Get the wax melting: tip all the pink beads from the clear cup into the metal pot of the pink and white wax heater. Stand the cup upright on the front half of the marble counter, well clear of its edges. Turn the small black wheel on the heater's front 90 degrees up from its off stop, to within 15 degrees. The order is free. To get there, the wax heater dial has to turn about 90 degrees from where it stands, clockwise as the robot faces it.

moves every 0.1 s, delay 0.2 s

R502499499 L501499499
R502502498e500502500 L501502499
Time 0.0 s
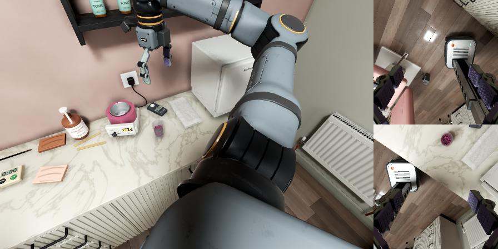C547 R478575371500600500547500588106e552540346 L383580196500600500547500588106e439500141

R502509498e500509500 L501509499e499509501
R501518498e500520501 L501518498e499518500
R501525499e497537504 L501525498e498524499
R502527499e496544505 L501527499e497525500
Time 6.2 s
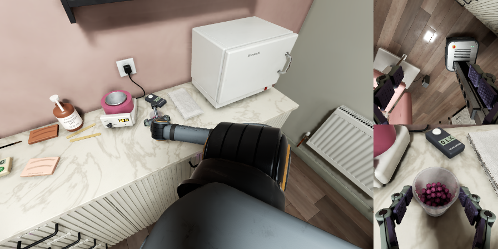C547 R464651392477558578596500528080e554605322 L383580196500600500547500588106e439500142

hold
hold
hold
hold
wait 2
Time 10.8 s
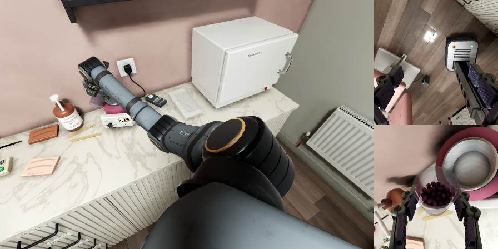C547 R403620401461581543587548490055e487598328 L383580196500600500547500588106e440500141

R501501502486504515500
R501500502487504514500
R501500502488503513500
R502500502489503513500
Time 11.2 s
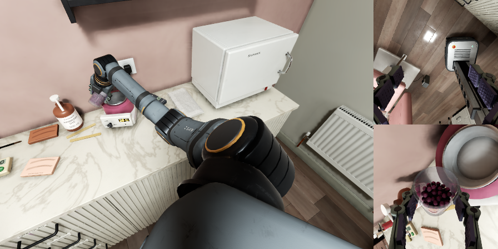C548 R403621402449580531578558478055e492596333 L383580196500600500547500588106e440500141

R502499501489503512500
R502499502489503512500
R502499502490503512500
R503499502490503512500
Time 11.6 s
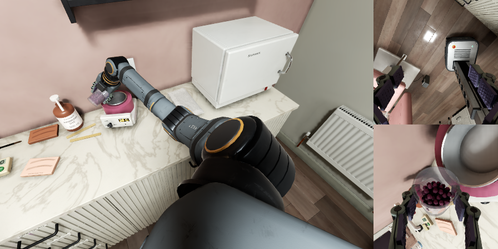C548 R403622403437574522566566465055e497596336 L383580196500600500547500588106e440500141

R503498502490502512500
R503498502490502512500
R503498502491503512500
R503498502491503512500
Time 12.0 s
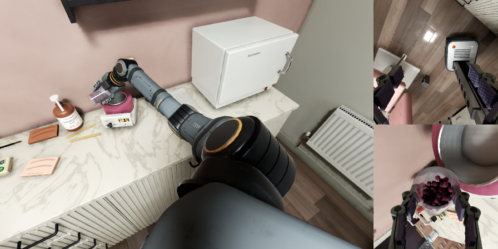C548 R403622404427566515554570453055e501596337 L383580196500600500547500588106e440500141

R504498503491503513500
R504498502491503513500
R504498503491503513500
R504497503491503513500
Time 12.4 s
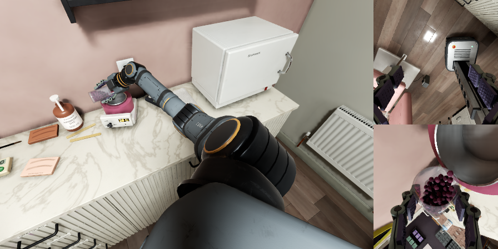C548 R404622406416554509539571441055e505596338 L383580196500600500547500588106e440500141

R505497503491503513500
R505497502491503513500
R505497502491503514500
R505497503491503514500
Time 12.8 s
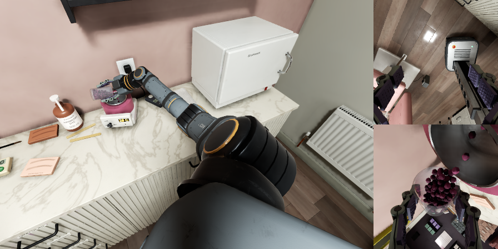C548 R405622407409540507525569432055e507597338 L383580196500600500547500588106e440500141

R505497503491503513500
R505496503492503512500
R504497502494502509500
R503497501496501507500
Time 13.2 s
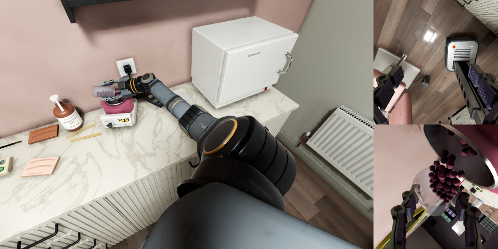C548 R407621409403524507510563423055e509598338 L383580196500600500547500588106e439500141

hold
hold
hold
hold
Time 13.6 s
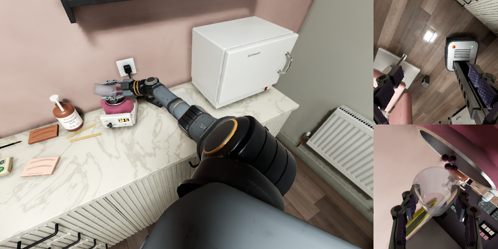C548 R408620410401515508503559419055e508598338 L383580196500600500547500588106e440500141

hold
R501499498
R500498497
hold
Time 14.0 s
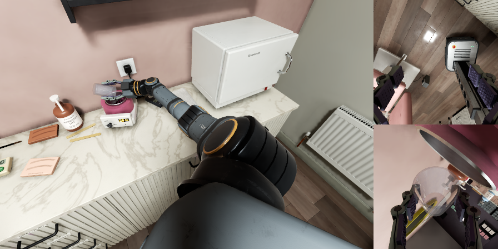C548 R408620409401515507503559419055e508598338 L383580196500600500547500588106e440500141

R501498498
hold
hold
hold
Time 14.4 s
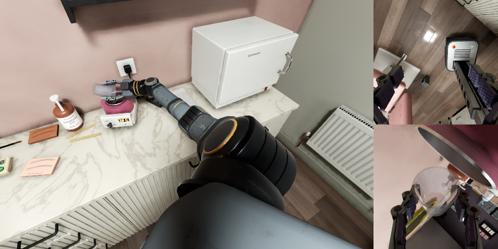C548 R408620409401515507503559419055e508598338 L383580196500600500547500588106e440500141

R503493499501500499500
R505488497502500498500
R509483493506499495500
R513484489510499491500
R515489485513498488500
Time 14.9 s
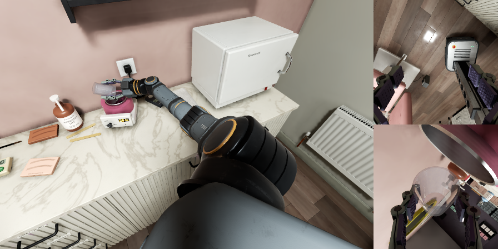C548 R408619409402516508504560420055e511598338 L383580196500600500547500588106e440500141

R516496483515498487500
R516502482515497486500
R515505483515497486500
R515506483515497486500
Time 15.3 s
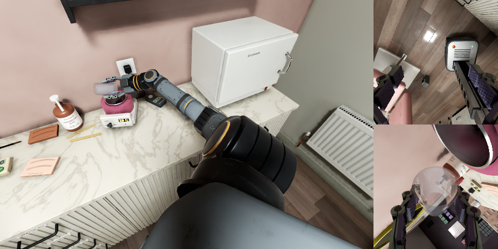C548 R413615404405529510514570430055e522599338 L383580196500600500547500588106e439500141

R515507483515498486500
R516508483515498485500
R516508483515497485500
R517508483515497485500
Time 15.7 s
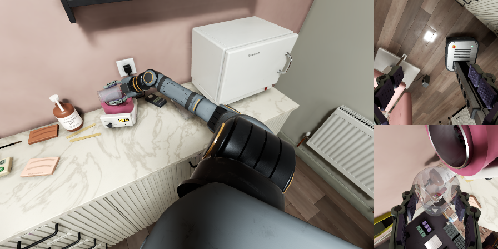C548 R419618398411544514530578445055e532597339 L383580196500600500547500588106e439500141

R517508483515498485500
R517509484514498485500
R517509484514498485500
R518508484514497485500
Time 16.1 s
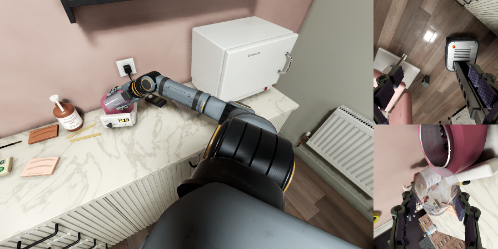C548 R424621392421557522547580462055e540594339 L383580196500600500547500588106e439500142

R519508483515497485500
R519507483515497485500
R519507483515497485500
R519507484514498485500
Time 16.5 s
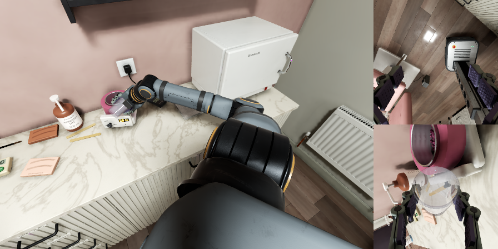C548 R431625386432566531563575478055e546590339 L383580196500600500547500588106e439500142

R520507484514498485500
R520507484514497485500
R520506485514497485500
R521506485514497485500
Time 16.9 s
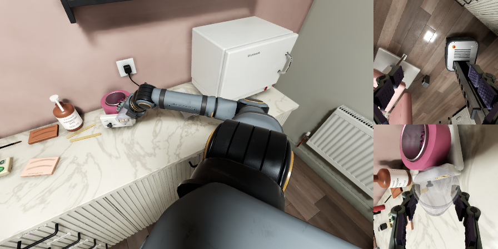C547 R437628380445571543577564494055e548590338 L383580196500600500547500588106e439500142

R521506484515497485500
R522507484515497485500
R522507484515498485500
R522507485514498485500
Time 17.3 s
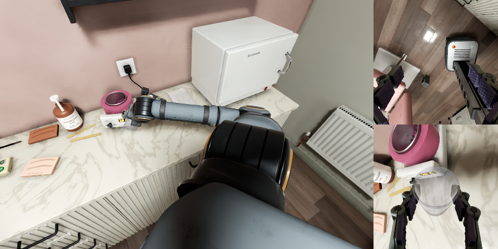C547 R445630375456572554588547508055e550595334 L383580196500600500547500588106e439500142

R522508485514497485500
R522510486514497485500
R522512486515497485500
R523518486514497485500
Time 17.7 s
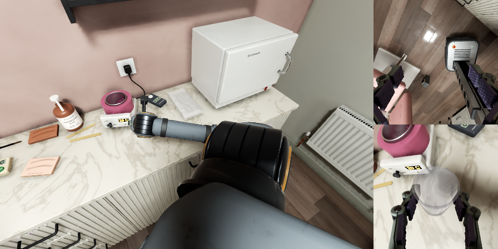C547 R452633369468568566594527519055e551606323 L383580196500600500547500588106e439500142

R521523487513497487500
R516528491509498491500
R509528495505499496500
R504524498
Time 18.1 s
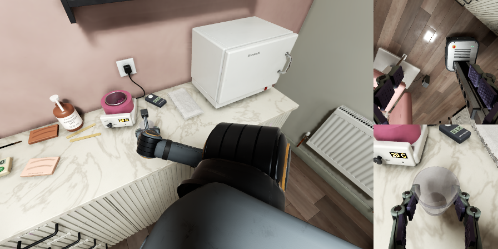C547 R460640364477560576597505526055e552617302 L383580196500600500547500588106e439500142

R501517499
R500510500500500500500
R501505500
hold
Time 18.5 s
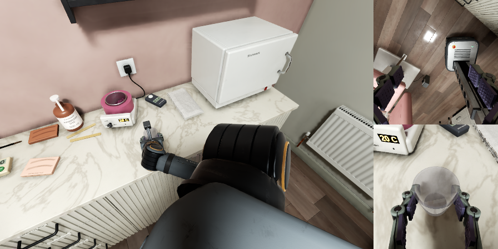C547 R462649363478558579596500526055e552620292 L383580196500600500547500588106e439500142

hold
hold
hold
R501500501
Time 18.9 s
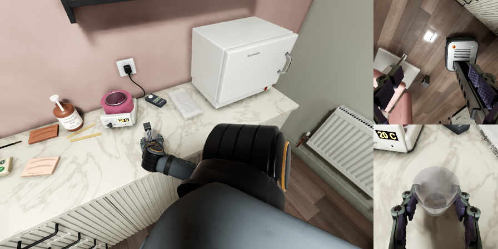C547 R462650363479558579596500526055e551620291 L383580196500600500547500588106e439500142

R501500502
hold
hold
hold
R501501500500500500523
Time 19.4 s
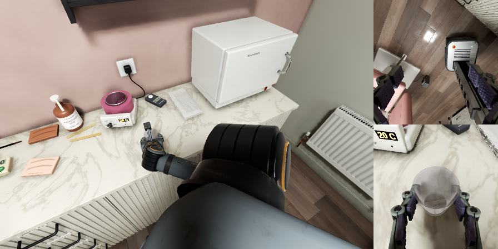C547 R462651364478558579596500526055e551620292 L383580196500600500547500588106e439500142

hold
hold
hold
hold
hold
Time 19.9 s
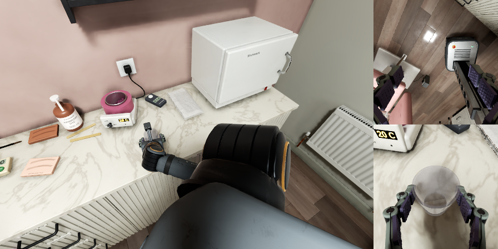C547 R462651363479558579596500526075e551620292 L383580196500600500547500588106e439500142

R501498500500500500512
R502497498
R503494494
R505488486
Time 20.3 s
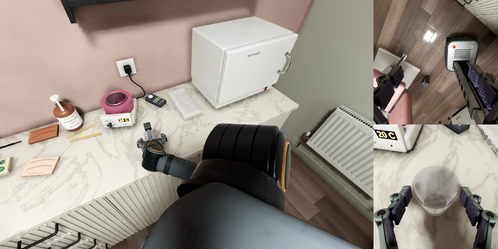C547 R462651364479558579596500526088e551620292 L383580196500600500547500588106e439500142

R506479481
R502467490500502499500
R495459507499505496493
R484464525496509493500
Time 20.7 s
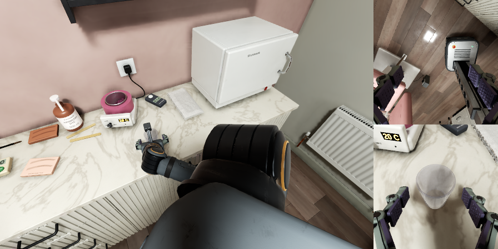C547 R464646358479558579596500526090e553620288 L383580196500600500547500588106e439500142

R475477535494513489469
R464490536493514486500
R455497531493513485471
R448503522495509484500
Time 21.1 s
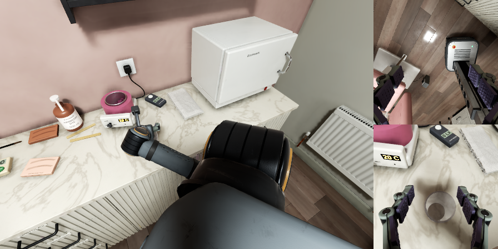C547 R457634367495563577598491515069e537624297 L383580196500600500547500588106e439500142

R444507513498505484500
R442512504502500483500
R442514497505497483500
R444516491508493483500
